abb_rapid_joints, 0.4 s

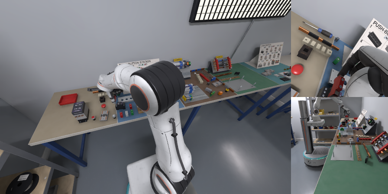R joints -22 15 109 -51 36 58, 656 176 984, 1 1 -100, 97 -24 1, 32, tips 22 30 176, 21 102 178, 9 64 89, -14 60 80, -31 59 73. Torso joints 518. Base. Head -19 45. Camera 19 131 1587, 67 -23 -71, -32 -95 0
MoveAbsJ [-21.8,15.2,108.5,-51.2,36.1,58.2], vmax, fine, tool0;
g_MoveTo 31.6;
Set_thumb [21.5,29.9,176.5];
Set_index [21.1,102.1,178.3];
Set_middle [9.2,63.7,89.4];
Set_ring [-14.1,60.2,80.0];
Set_little [-30.9,59.3,72.6];
Set_torso [518.2];
Set_base [0.0,0.0,0.0];
Set_head [-18.9,44.9];

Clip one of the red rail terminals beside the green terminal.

MoveAbsJ [-8.4,8.4,117.4,-40.9,25.9,42.5], vmax, fine, tool0;
g_MoveTo 16.6;
Set_thumb [22.2,40.8,174.7];
Set_index [22.3,91.2,176.5];
Set_middle [9.2,63.9,89.4];
Set_ring [-14.7,60.0,80.4];
Set_little [-30.2,58.8,73.1];
Set_head [-18.7,44.9];
